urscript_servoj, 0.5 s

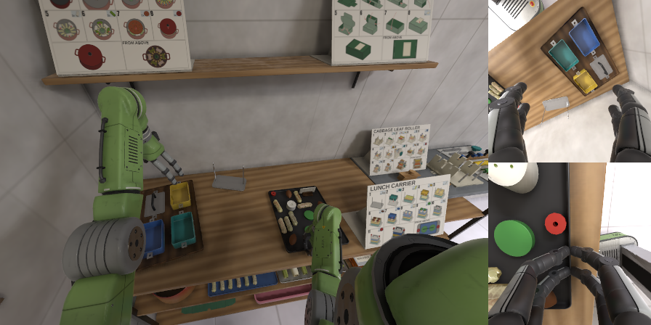R joints 39 -24 61 54 144 111 -65, 369 -430 869, 0 0 -100, -98 18 0, 0, tips 18 -6 146, 18 7 146, -18 7 146, -18 -6 145. L joints -10 38 66 24 108 161 -13, 641 98 1265, 17 -3 -99, 65 75 9, 126, tips 18 74 147, 18 -74 147, -18 -74 147, -18 74 147. Torso joints 829. Base. Camera 115 -29 1686, 72 -25 -65, -32 -95 0
servoj([0.6807, -0.4214, 1.0705, 0.9488, 2.5124, 1.9419, -1.1308]) # right
rq_move(255) # right
set_thumb([0.018, -0.006, 0.146]) # right
set_index([0.018, 0.007, 0.146]) # right
set_middle([-0.018, 0.007, 0.146]) # right
set_ring([-0.018, -0.006, 0.145]) # right
servoj([-0.1744, 0.6634, 1.1445, 0.4167, 1.8874, 2.8185, -0.2277]) # left
rq_move(0) # left
set_thumb([0.018, 0.074, 0.147]) # left
set_index([0.018, -0.074, 0.147]) # left
set_middle([-0.018, -0.074, 0.147]) # left
set_ring([-0.018, 0.074, 0.147]) # left
set_torso([0.829])
set_base([0.000, 0.000, 0.0000])

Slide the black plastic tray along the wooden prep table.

servoj([0.6890, -0.4747, 1.0912, 0.9842, 2.5059, 1.9534, -1.1451]) # right
set_thumb([0.018, 0.010, 0.137]) # right
set_index([0.018, -0.017, 0.133]) # right
set_middle([-0.018, -0.016, 0.134]) # right
set_ring([-0.018, 0.016, 0.133]) # right
servoj([-0.1739, 0.6608, 1.1465, 0.4184, 1.8878, 2.8184, -0.2280]) # left
set_base([0.000, 0.000, -0.0001])
